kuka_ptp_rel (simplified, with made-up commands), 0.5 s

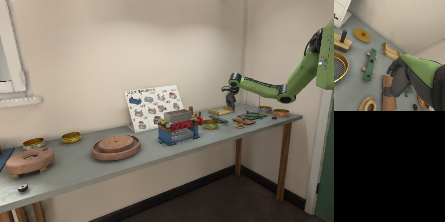R joints 14 39 100 -105 56, 453 -478 125, -19 -9 -98, 40 -92 1, 40, tips 15 20 124, 24 76 125, 6 75 125, -10 40 66. Torso joints 744. Base. Camera 382 836 438, 37 -89 -25, -93 -37 -5

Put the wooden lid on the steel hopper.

PTP_REL {A1 -6.26, A2 5.75, A3 -5.86, A4 0.33, A5 -0.60}
GRIP(41.5)
SET_thumb({thumb_x 0.0, thumb_y -12.6, thumb_z 2.2})
SET_index({index_x 0.5, index_y 4.6, index_z 1.5})
SET_middle({middle_x 0.0, middle_y 4.2, middle_z 1.9})
SET_ring({ring_x 0.0, ring_y -0.1, ring_z 2.0})
